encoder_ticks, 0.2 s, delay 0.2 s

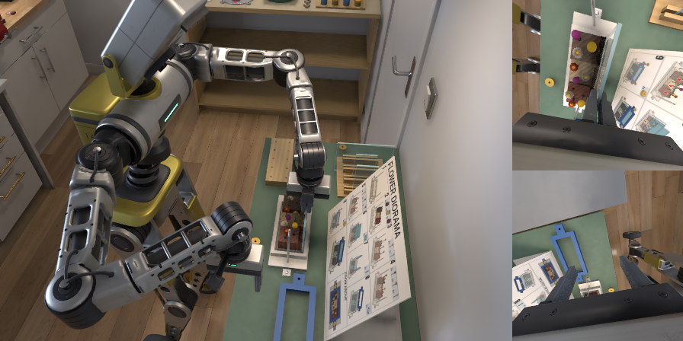R joints 79 70 -73 118 90 -98 129, 379 -299 233, 0 -1 -100, -99 -14 0, 78. L joints 91 13 -106 81 -87 78 -13, 464 29 140, -1 6 -100, 99 15 -1, 5. Torso joints 468. Base. Camera 581 -750 1065, -23 67 -71, 95 30 -2
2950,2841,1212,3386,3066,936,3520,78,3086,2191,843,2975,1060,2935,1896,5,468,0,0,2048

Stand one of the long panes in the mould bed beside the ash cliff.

2950,2841,1212,3386,3066,936,3520,78,3074,2189,839,2974,1049,2919,1900,0,468,0,0,2048
